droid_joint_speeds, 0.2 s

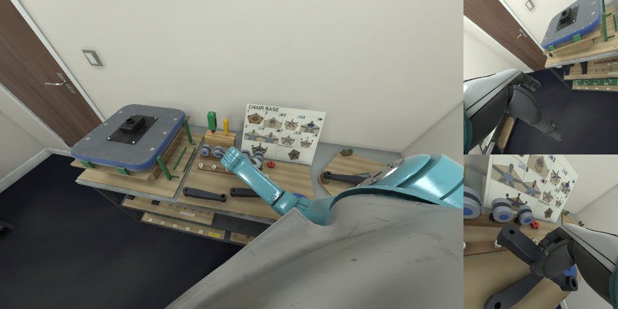R joints 11 13 -12 98 -23 -110 96, 389 -347 117, 1 0 -100, -5 -100 0, 27, tips 14 27 124, 22 68 125, 4 68 125. L joints -8 54 30 129 58 -89 17, 366 422 349, 0 0 -100, -100 0 0, 96, tips 15 12 123, 21 -106 124, 4 -106 125. Torso joints 444. Base. Head -34 48. Camera 96 -44 719, 55 -37 -74, -56 -83 0

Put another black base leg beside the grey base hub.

[-0.45, 0.17, 0.61, 0.41, 0.11, -0.31, 0.23, 0.88, 0.000, 0.000, 0.000, 0.000, 0.000, 0.000, 0.000, 0.000, 0.000, 0.00, 0.00, 0.00, -0.01, 0.00, 0.01, -0.01, 0.00, 0.000, 0.000, 0.000, 0.000, 0.000, 0.000, 0.000, 0.000, 0.000, 0.002, 0.000, 0.000, 0.00, 0.00, 0.00]
